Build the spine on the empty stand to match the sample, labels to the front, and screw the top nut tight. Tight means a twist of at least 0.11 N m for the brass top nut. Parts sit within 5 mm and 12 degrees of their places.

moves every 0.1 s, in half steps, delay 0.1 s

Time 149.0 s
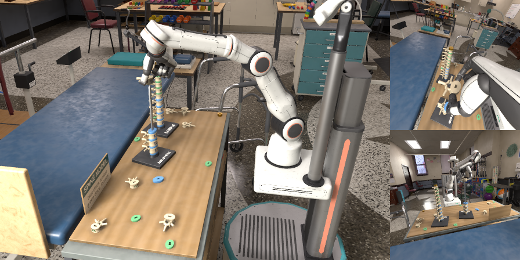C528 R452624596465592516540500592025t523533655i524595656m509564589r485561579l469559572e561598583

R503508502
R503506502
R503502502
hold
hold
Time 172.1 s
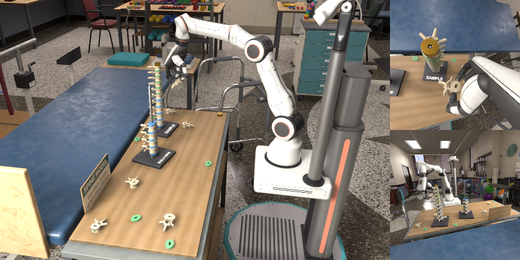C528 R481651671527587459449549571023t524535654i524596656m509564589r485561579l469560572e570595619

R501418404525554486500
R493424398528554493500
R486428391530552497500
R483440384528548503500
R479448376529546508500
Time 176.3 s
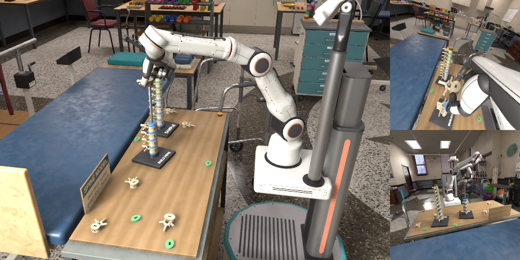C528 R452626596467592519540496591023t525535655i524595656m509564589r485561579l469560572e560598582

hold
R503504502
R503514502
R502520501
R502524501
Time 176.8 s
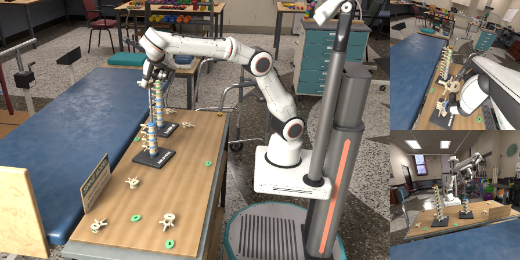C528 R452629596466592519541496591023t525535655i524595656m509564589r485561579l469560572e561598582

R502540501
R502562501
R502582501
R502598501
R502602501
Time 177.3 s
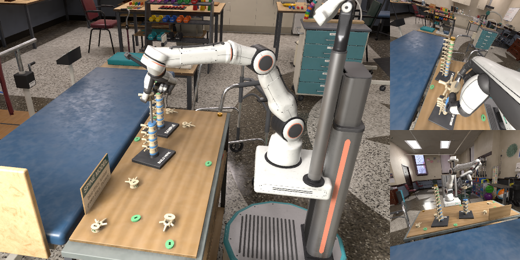C528 R452648596466592519540496591023t525535655i524595656m509564589r485561579l469560572e563596583

R502600501
R502584501
R502564501
R502538501
R502522501t500504499i501495498
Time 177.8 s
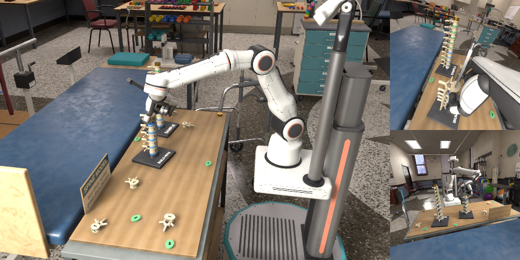C528 R452668596466592519540496591023t525535655i524595656m509564589r485561579l469560572e563597583

R502508501t500501500i500498500
R502502501t500499500i500501500
Rt500499500i500501500
R502500501t500498500i500502500
Rt500497500i500502500
Rt500497501i500503500
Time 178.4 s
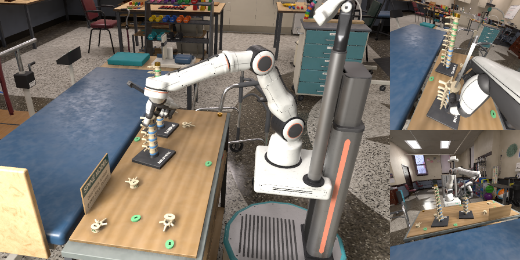C528 R452670596466592519540496592026t524533655i524597656m509564589r485561579l469560572e562597583

Rt500499500
R503494502i499502500m500498507r500498506l501497504
R503482502t499501500m500499508r501498505l501495505
R507466500500498497500t499501500m500500509r501497509l500498505
R517454500497490490500m500500508r501500506l500499503
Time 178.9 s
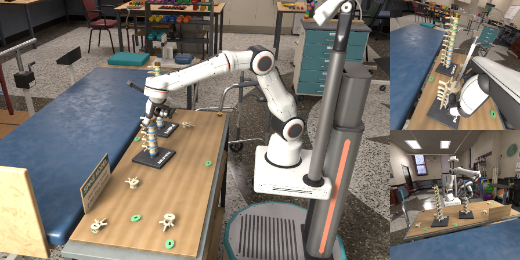C528 R452668596466592519540496592029t524531655i523601656m509562595r486559584l469557576e562597583

R527454500495478484500t500505500i500497500m500499508r500499508l501500508
R536470504490466476500t500504499i500498499l501499506
R539492508488456469500t501506499i501496499m500500499r499499500l501500502
R538506513488450466500t500500499i500499500m500500501r500500501l501500501
R535510513488448469500t500501500i500498500m500500499r499500500l501500500
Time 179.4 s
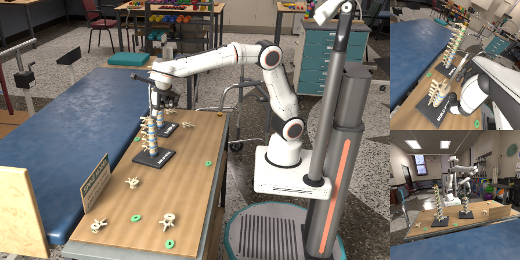C528 R459661596481598506516497599022t524536654i524598656m509562605r486557593l470555583e571592587

R534514518488446472500t500499501i500499501m500500502r500500502l500500502
R531514522489446475500t500501500i500498500m499500500r500499500l500500501
R522514531489446477500t500500501i500500501m500500501r500500501
R512514541490444480500t500499500
R502514551491442486500t500499500i500501500
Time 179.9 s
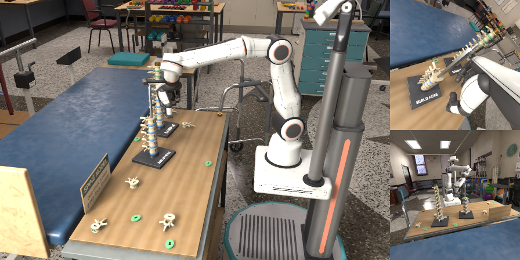C528 R469666602512599493461511592021t524537655i524596657m509562605r486557594l470555585e582588593

R492516556494440491500
R482518559496440495500
R472524556498440499500
R462530552500440503500
R453536547504440505500
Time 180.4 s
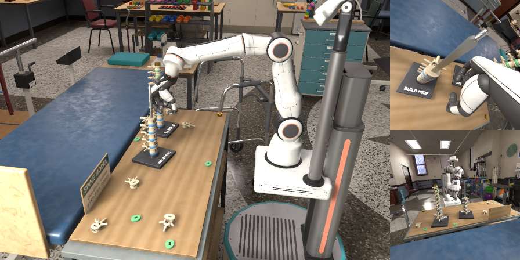C528 R465672617524597500419520555022t524536655i524597656m509562605r486557594l470555585e581588597

R441544546506442509500
R428550544508442513500
R418556544510444517500
R414562546513448519500
R417566549516456522500
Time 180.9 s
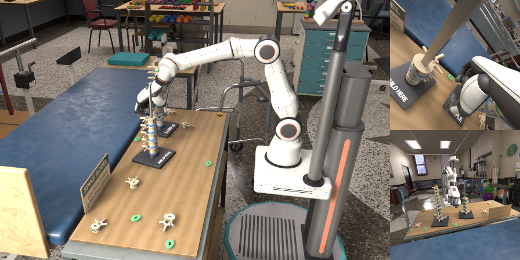C528 R446685630513598518401512505022t524536655i524597656m509562605r486557594l470555585e568593603

R424566546517464520500
R444564536514476518500
R461560526512484514500
R481550509
R495540494501498506500
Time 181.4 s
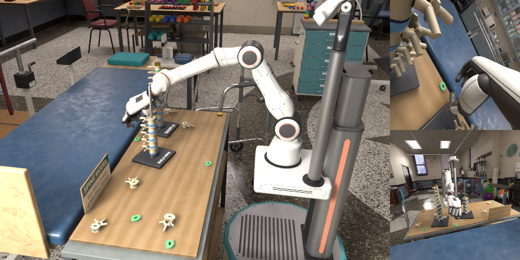C528 R429702640495595531402502480022t524536655i524597656m509562605r486557594l470555585e556600608

R501522491
R502506497500500503500
hold
R501498498
R501500498
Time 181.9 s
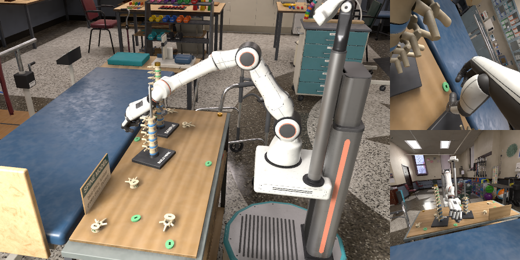C528 R429706639493595532402500479022t524536655i524597656m509562605r486557594l470555585e556600608

R498508496
R495518496
R494530495
R495538496
R498534496
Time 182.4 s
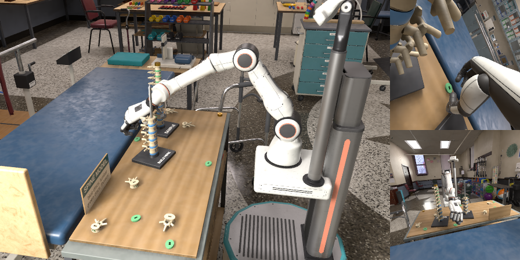C528 R427713638493595531402500479022t524536655i524597656m509562605r486557594l470555585e553603608

R501522498t500504500i500497500
R503512500t501506500i501495500
R502504501i501495500
Ri500495500
Ri500495500
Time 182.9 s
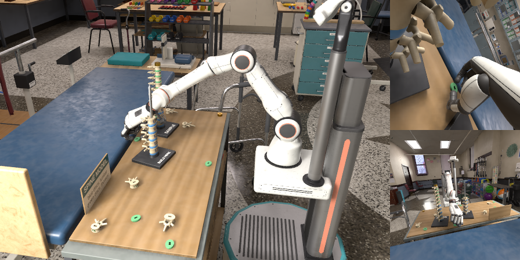C528 R427717638493595531402500479013t525542655i525591657m509562605r486557594l470555585e551604608

Rt500501500i501495500
Rt500502500i501495500
Rt499500500i500499500
Rt500501499i500498499m500500499r500500499l500500499
Rt500504498i500496498m500500496r500500496l501501497
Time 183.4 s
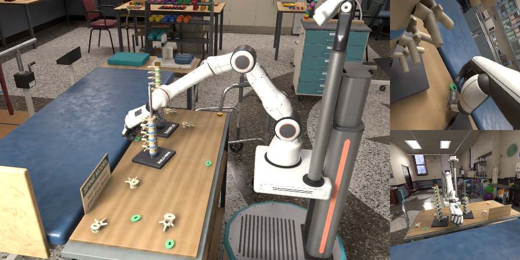C528 R427716638493595531402500479011t524542655i525588657m509562605r486557594l470555585e551604608

Rt501506497i501495497m500499495l501501496
Rm500500495r500500496l501501496
Rt501507498i501493498m500500495r500500496l501501496
Ri501493498m500500496r500500496
R501498498m500500496r500501496l500501497
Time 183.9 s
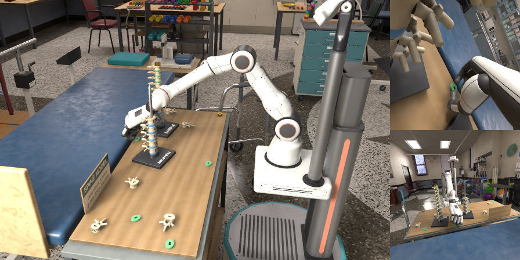C528 R427716638493595531402500479011t524542655i525587657m509561597r486557587l470557578e551604608

Rm500500496r500501496l500501497
Rm500500496r500501496l500501497
Rm500501496r500501496l500501497
hold
R500490500m500502498r499502498l500501498
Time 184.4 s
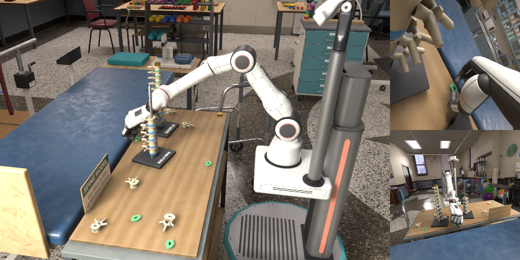C528 R427716638493595531402500479011t524542655i525587657m509562591r486559581l469559574e551604608

R500474500
R498444499
R495414496500498503500t502507497m500501499r500502499
R490390490501494506500
R486380485500490507500
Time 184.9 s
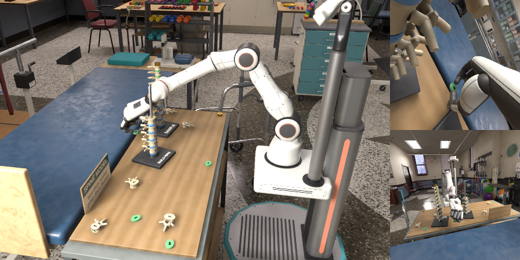C528 R425699637490594532403497477012t524542655i525587657m509564589r486561580l469560572e557599606

R487378478499486509500
R486378472497484510500
R487380463498484513500
R489382455498482513500
R491388444497480515500
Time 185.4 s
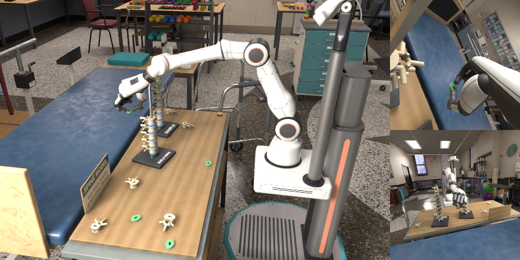C528 R420667628476593529408487463012t525542655i525587657m509564589r486561580l469560572e566595604

R492396432497480515500
R490412419497480515500
R491426404498478513500
R492450392497478510500
R494470382496478509500
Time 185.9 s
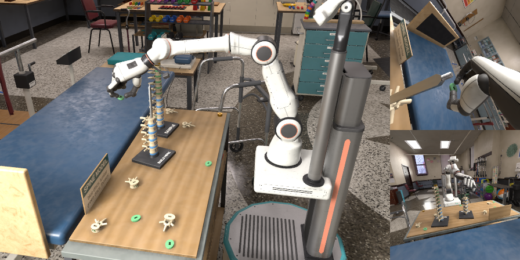C528 R417646607461589522418477448012t525542655i525587657m509564589r486561580l469560572e570592601

R501496380496480505500
R508518380499480502500
R521540387501478498500
R534556399502478497500
R548570411505478494500
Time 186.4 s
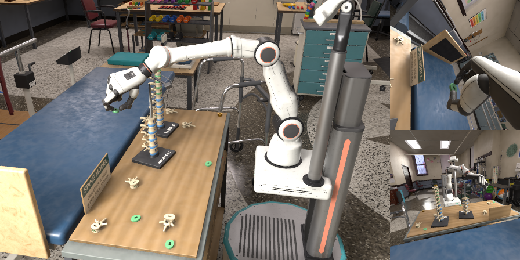C528 R419649575456589514430476433012t525542655i525587657m509564589r486561580l469560572e571592595

R557580422506478492500
R566586434507476490500
R571588443508476489500
R573586447508478489500
R576586447505478489500
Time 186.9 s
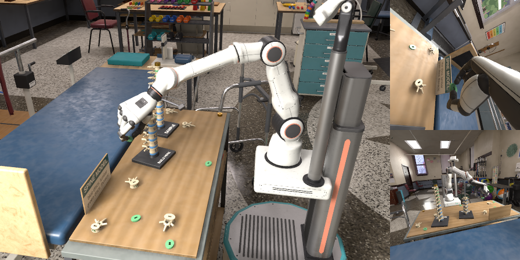C528 R435672555460591512444487418012t525542655i525587657m509564589r486561580l469560572e575590592

R578582448505478489500
R579580446505478489500
R578578443505480489500
R579574446504480491500
R575570451504482491500
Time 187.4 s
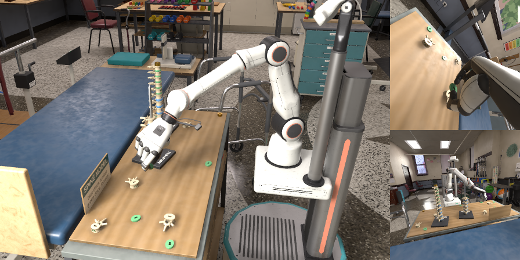C528 R458696538466593510463497407012t525542655i525587657m509564589r486561580l469560572e578590589

R561556460503486492500
R546546471502488494500
R532536484
R520526493500496497500
R510510497
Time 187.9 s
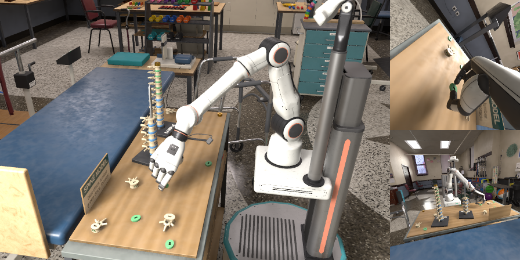C528 R469709530468594510471500404012t525542655i525587657m509564589r486561580l469560572e577590586

hold
hold
R500498503
R500506503
R502518501
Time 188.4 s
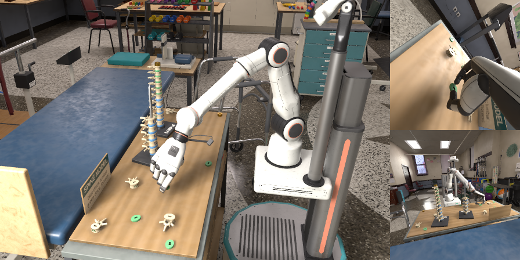C528 R469709530469595510471500404012t525542655i525587657m509564589r486561580l469560572e576590586

R503528502
R503528502
R503522502t500504499i500497499
R503510502t499500500i500499500
Rt500499500i500501500
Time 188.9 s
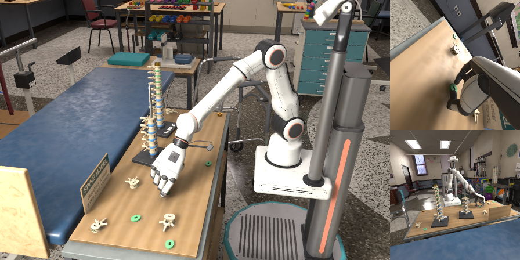C528 R470716530469595509472500404012t524542655i525587657m509564589r486561580l469560572e573592585

R502498501t500498500i500502500
Rt501497500i500503500
Rt500494500i499508500m500498507r500497504l501497504
Rt499496500i499507499m500497510r500498504l500498504
Rt499499500m500498511r500497509l501498508
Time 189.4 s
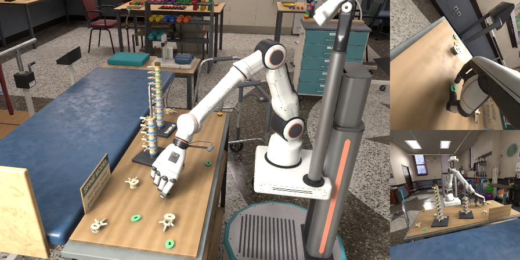C528 R470716530469595509472500404019t525537655i524593657m509563593r486559582l469558575e573592585

Rm500500508r500499506l500499505
R502490501m500500506
R502476501r500500503l500500502
R500460503497502498500r500500503l501500502
R499446504493508490500r500500503l501500502
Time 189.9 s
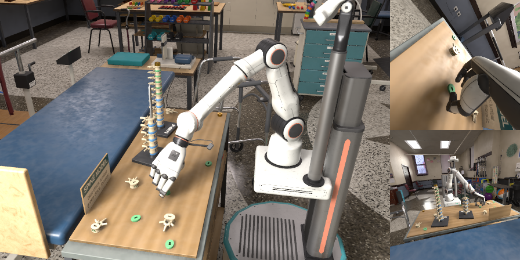C528 R470711530469595509471500404020t524537655i524596656m509561605r486558591l469556582e575591586

R496452509488518479500r500500503l501500502
R491472513481526469500r500499502
R489488515475532462500l501499502
R490488517475534460500
R487482521476534458500
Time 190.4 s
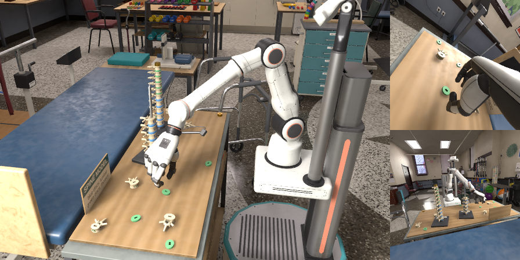C528 R469705532495600497451495413020t524537655i524596656m509561605r486557594l470555585e573591588

R482478529475534460500
R482486529479528467500
R485502524483522475500
R495520511490514483500
R504530501
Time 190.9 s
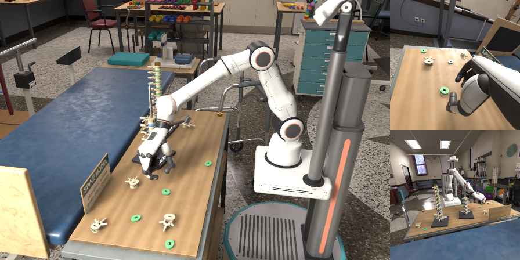C528 R466703537524594476428500430020t524537655i524596656m509561605r486557594l470555585e563596591

R508526496500502500500
R507510498
hold
hold
hold
